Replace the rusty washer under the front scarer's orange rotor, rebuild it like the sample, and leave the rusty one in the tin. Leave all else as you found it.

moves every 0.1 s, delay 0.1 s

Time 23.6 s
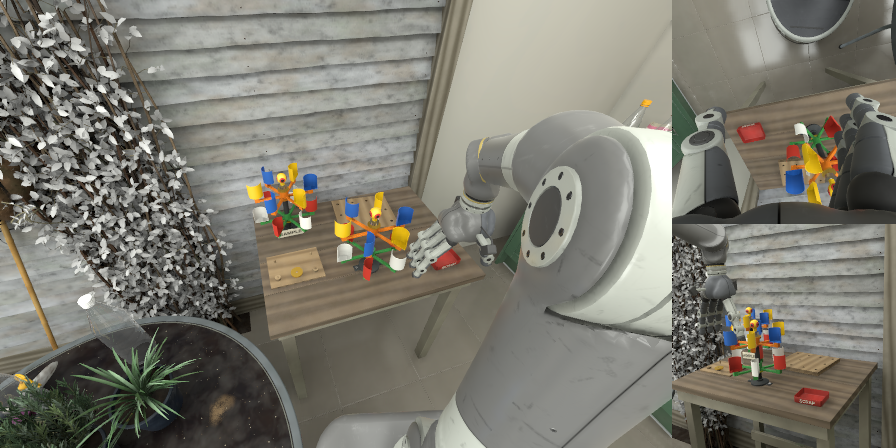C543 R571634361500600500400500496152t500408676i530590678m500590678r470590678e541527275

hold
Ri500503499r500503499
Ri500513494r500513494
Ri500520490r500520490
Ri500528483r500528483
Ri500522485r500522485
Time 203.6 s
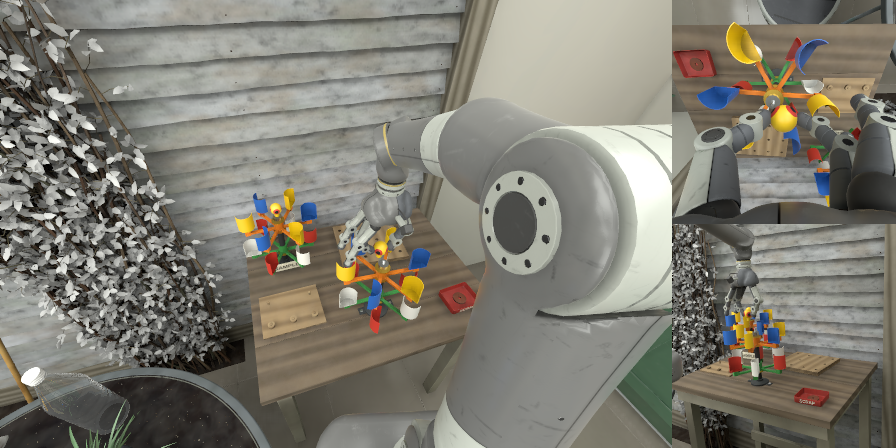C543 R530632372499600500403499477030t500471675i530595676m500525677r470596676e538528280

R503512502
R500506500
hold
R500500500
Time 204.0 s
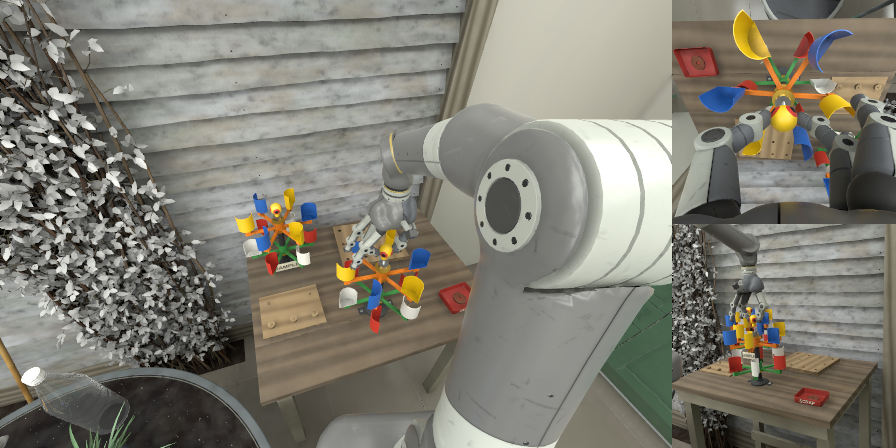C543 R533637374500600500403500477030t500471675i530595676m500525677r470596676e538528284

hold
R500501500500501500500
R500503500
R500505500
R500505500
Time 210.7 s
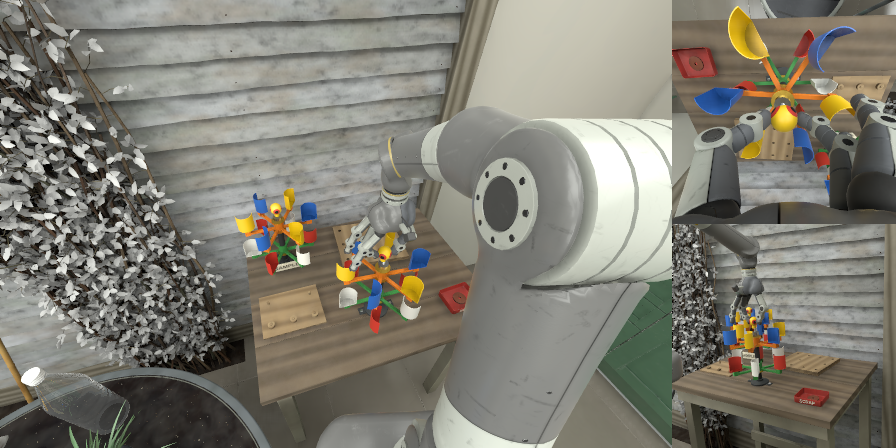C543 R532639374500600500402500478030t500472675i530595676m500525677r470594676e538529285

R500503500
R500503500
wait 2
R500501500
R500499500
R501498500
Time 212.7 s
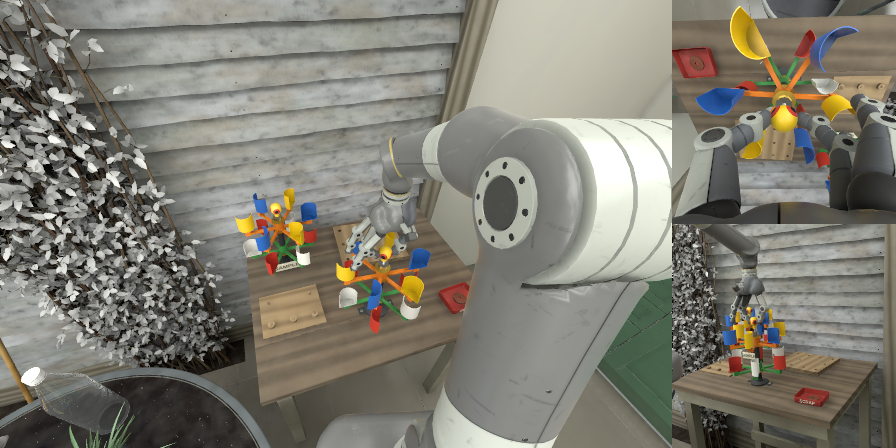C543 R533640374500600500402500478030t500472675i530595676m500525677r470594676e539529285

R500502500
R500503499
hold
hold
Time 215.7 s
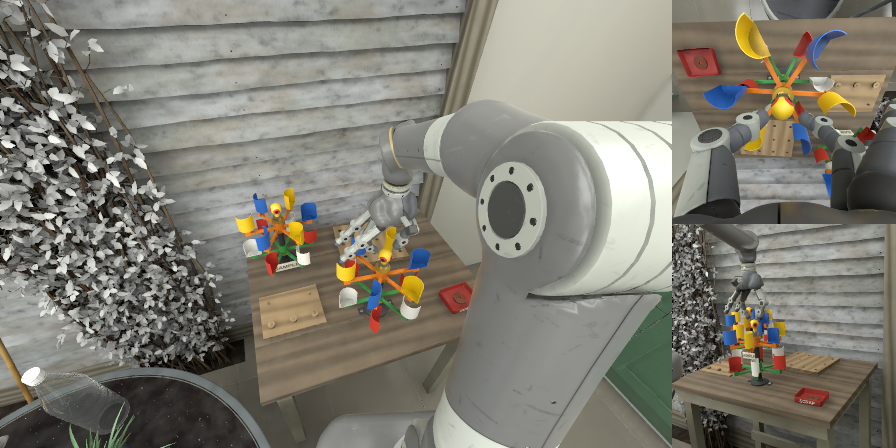C543 R532634374500600500402500478038t500468676i530625657m500529678r470622659e538528283

Rt500506500m500495500r500503497
Rm500495500
Rt500505500m500495500
Rt500506500m500495500
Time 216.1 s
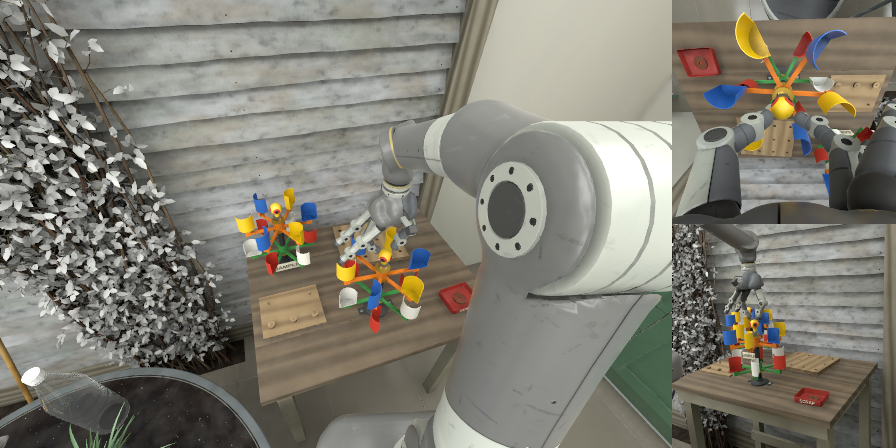C543 R532634374500600500402500478026t500474676i530625657m500524678r470622660e538528283

Rm500495500
Rt500505500m500495500
Rt500505500m500495500
Rt500505500m500494500
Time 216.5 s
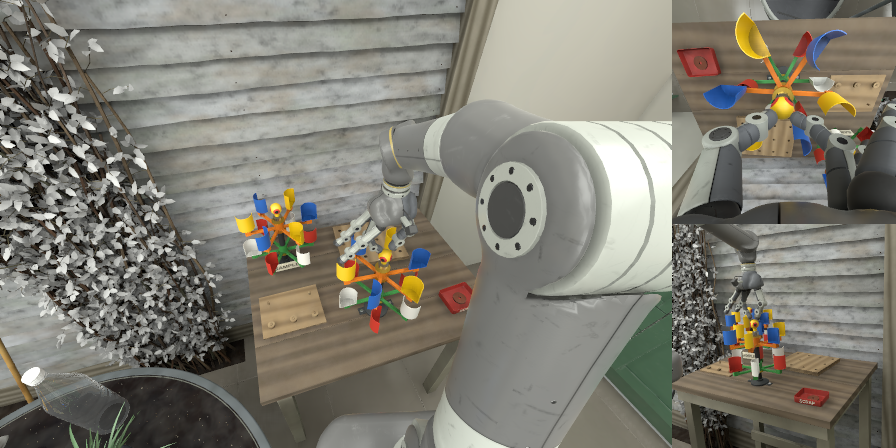C543 R532634374500600500402500478016t500479676i530625657m500519678r470621660e538528283

Rt500505500m500494500
Rt500505500m500494500
Rt500505500m500494500
Rt500505500
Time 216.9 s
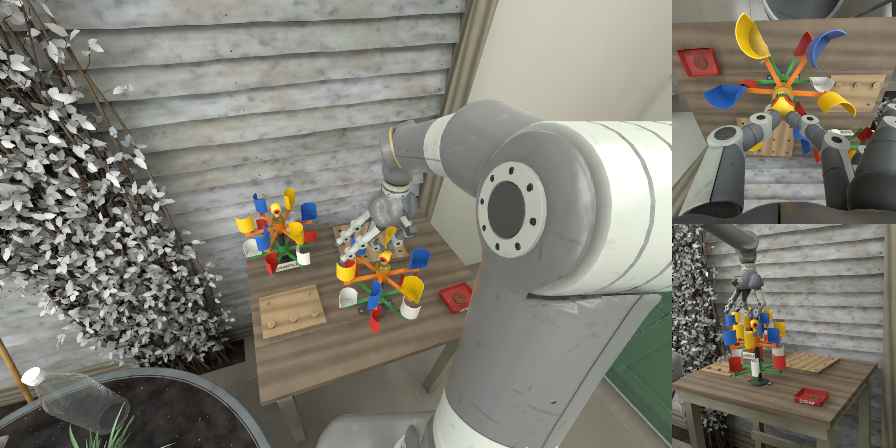C543 R532634374500600500402500478003t500485676i530625657m500511678r470621660e538528283

Rt500501499m500498499
R500502500t500509496i500498502m500486493r500502498
R500505500t500513494i500493506m500480490r500496504
R500508500t500515493i500492506m500477488r500491507
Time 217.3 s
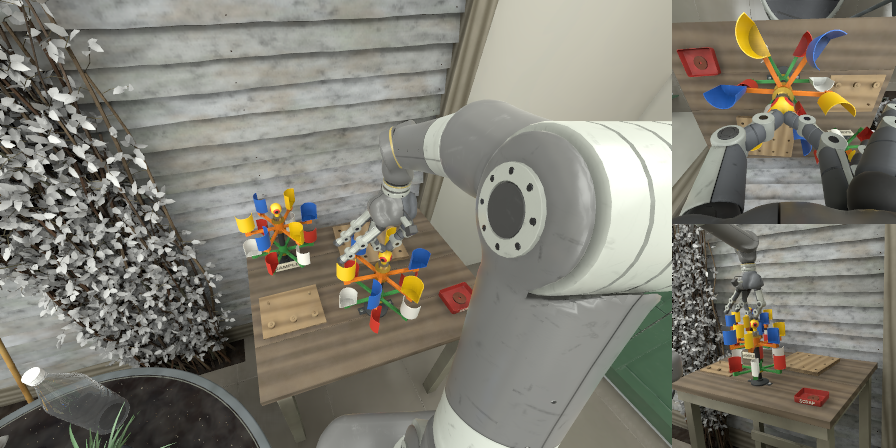C543 R532634374500600500402500478000t500488676i530624657m500508678r470621660e538528283

R500510500t500516493i500492506m500476488r500490508
R500513500t500527486i500492506m500461475
R500517500t500531482i500492505m500455468r500494504
R500520500i500492505
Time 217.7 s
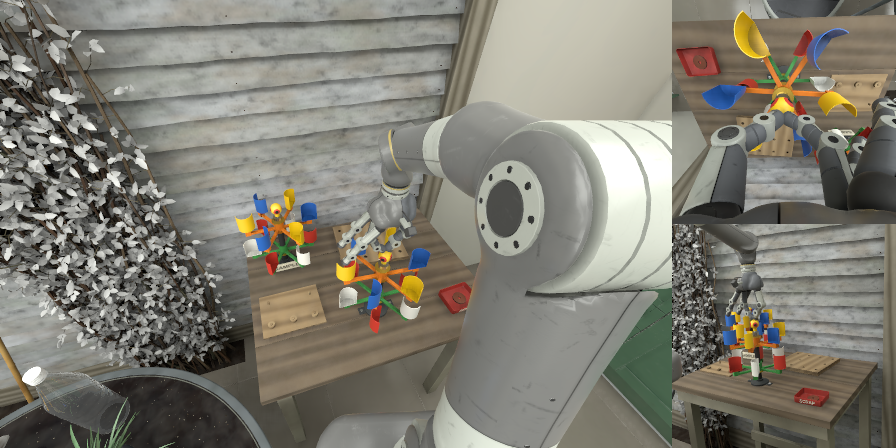C543 R532635375500600501402501478000t500489675i530615665m500507677r470611668e538528284

R501521499i500492505m500456469r500497502
R501522500i500492505r500496502
Ri500492505r500496502
Ri500492504
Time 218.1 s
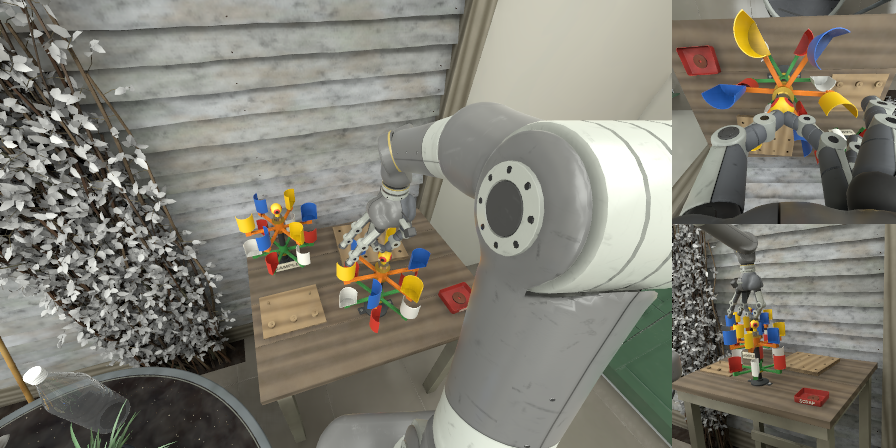C543 R532636375501600502402501478000t500490675i530605671m500507677r470607671e538528284

Rr500496502
Ri500496502r500495502
Ri500497501r500495502
R501521500t500529483m500457470
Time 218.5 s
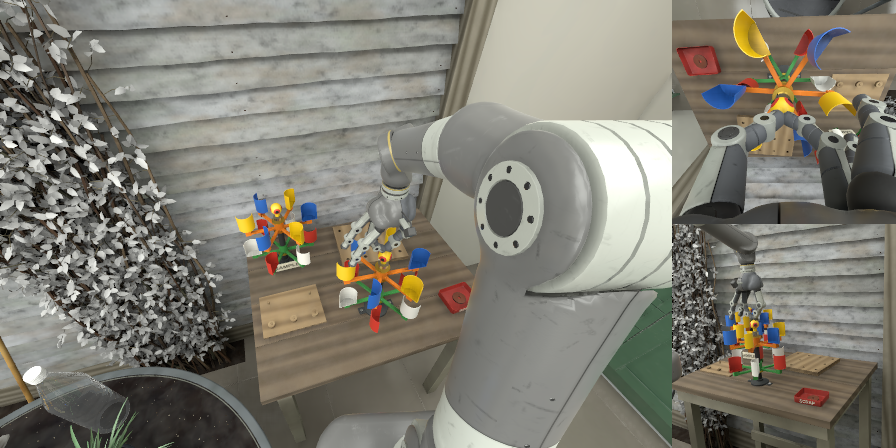C543 R532635375501600502402501478000t500490675i530597675m500507677r470601674e538528284

R501512500t500515491i500506497m500473483r500506497
R501500500t500486500i500517491m500509499r500516490
R502483500t500472502i500526484m500536502r500520487
R502463499t500465502i500523484m500539502r500516489
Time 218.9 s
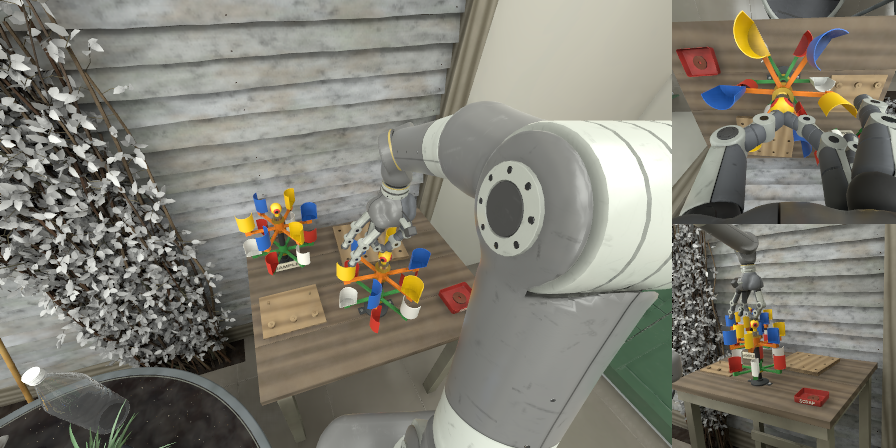C543 R532635374500600500402501478000t500488674i530602673m500507676r470605671e538528283

R501452499t500472501i500513490r500511491
R500452500i500506495r500508494
R500459501i500502498
R500466500
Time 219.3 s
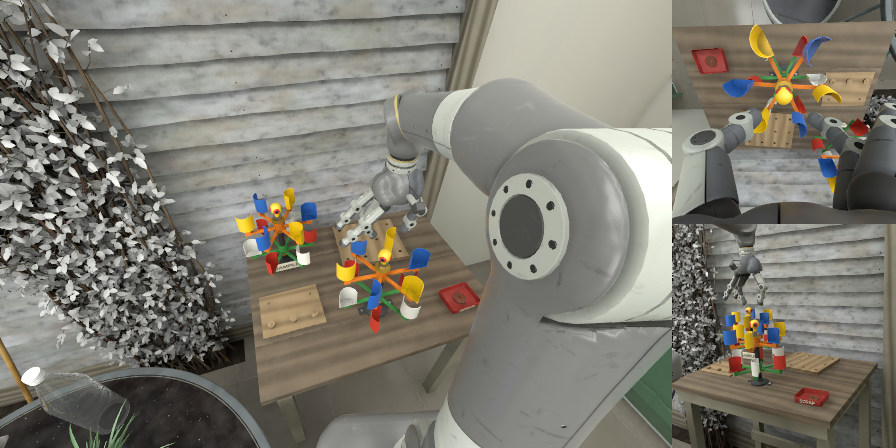C543 R533617374500600501402500478065t500455676i530624658m500544678r470622659e538527277

R500476500
R500485500i500502498
R500493501i500503497
R500498500
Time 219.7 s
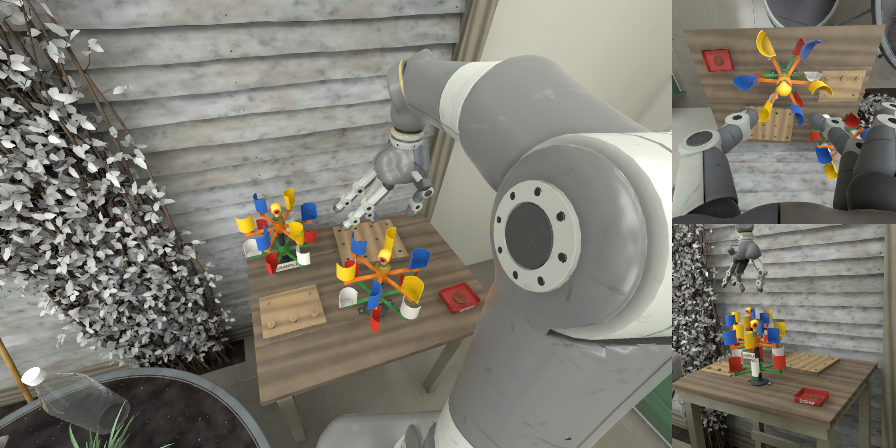C543 R533605374500600500402500478069t500453676i530622659m500545678r470624657e537527275

hold
hold
hold
hold
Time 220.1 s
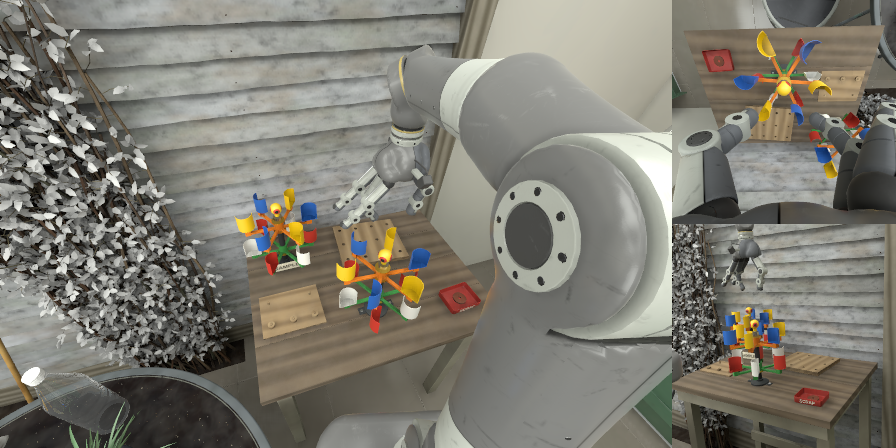C543 R533604374500600500402500478069t500453676i530622659m500545678r470624657e537527276

hold
hold
hold
hold
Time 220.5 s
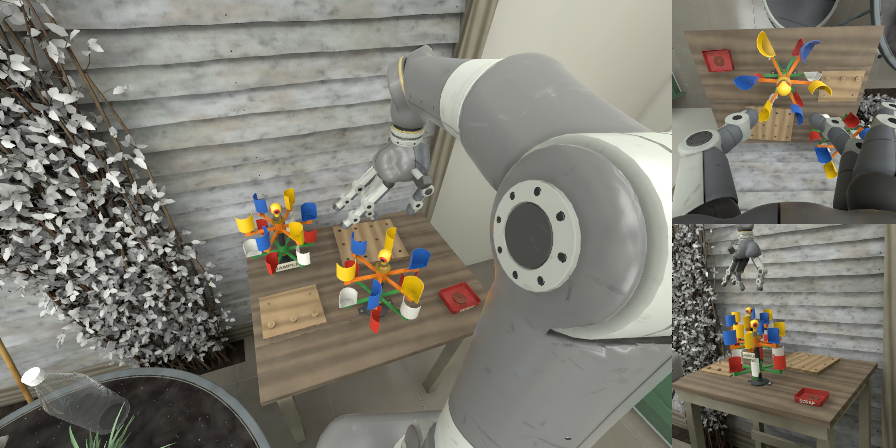C543 R533605374500600500402500478069t500453676i530622659m500545678r470624657e537527276

done
